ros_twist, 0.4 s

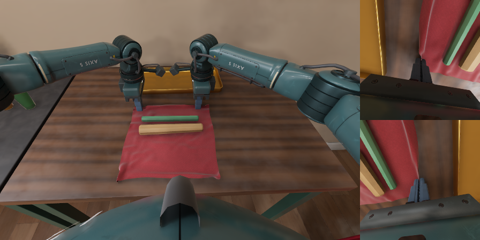R 563 -65 13, 0 0 -100, 100 1 0, 2. L 553 144 13, 0 1 -100, -100 -3 0, 2. Base. Head 0 48. Camera 107 0 436, 67 0 -74, 0 -100 0

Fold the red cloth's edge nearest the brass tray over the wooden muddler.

right_twist: {linear: {x: -0.048, y: -0.001, z: 0.067}, angular: {x: 0.00, y: 0.00, z: 0.00}}
right_gripper: {position: 0.004}
left_twist: {linear: {x: -0.043, y: -0.001, z: 0.063}, angular: {x: 0.00, y: 0.00, z: 0.00}}
left_gripper: {position: 0.004}
cmd_vel: {linear: {x: 0.000, y: 0.000}, angular: {z: 0.000}}
head: {pan: 0.00, tilt: 0.00}
